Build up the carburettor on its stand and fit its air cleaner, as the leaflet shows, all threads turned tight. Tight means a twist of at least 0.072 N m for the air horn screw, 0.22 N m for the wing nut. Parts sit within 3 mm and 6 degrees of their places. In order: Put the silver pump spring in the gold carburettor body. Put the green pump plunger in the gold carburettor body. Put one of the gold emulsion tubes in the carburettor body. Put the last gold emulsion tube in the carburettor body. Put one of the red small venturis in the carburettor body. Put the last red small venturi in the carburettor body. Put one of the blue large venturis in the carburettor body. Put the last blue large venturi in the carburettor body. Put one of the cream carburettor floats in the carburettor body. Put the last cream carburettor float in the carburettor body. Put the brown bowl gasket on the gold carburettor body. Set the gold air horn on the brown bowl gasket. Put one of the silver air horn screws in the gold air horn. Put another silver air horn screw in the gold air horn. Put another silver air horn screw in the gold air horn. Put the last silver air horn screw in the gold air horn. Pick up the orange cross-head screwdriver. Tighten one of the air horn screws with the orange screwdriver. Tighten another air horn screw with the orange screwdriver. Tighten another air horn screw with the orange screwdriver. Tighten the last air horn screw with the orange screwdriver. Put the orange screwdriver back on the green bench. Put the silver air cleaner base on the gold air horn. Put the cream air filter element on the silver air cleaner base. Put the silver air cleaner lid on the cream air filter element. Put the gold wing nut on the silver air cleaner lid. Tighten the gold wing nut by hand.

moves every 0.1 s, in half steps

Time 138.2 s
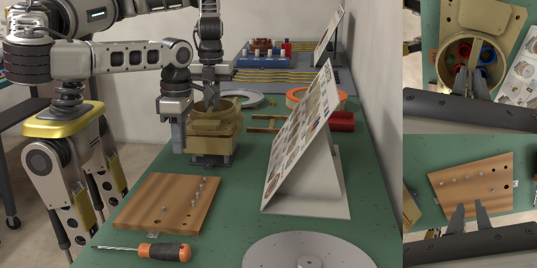C521 R482599486500600500476500403022e421537449 L503596552500600500597500476014e501523621

L501498498500500500500
L503498497499502502500
L501498496
hold
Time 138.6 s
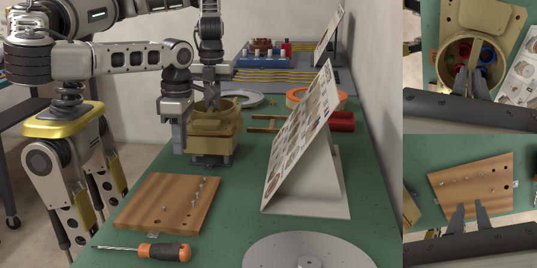C521 R483599486500600500476500403022e421537449 L503596552499600500597500476014e501523621

hold
hold
L499496494
L499480494
L500462497
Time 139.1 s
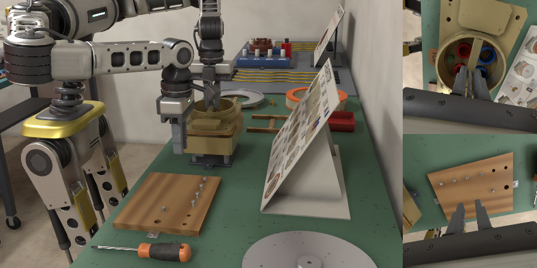C521 R483599486500600500476500403022e421537449 L503595551499600500597501476014e500522621

L501458514
R499498504500500500503 L505468535
R502498530 L509482559
R501496558500500500505 L514490581
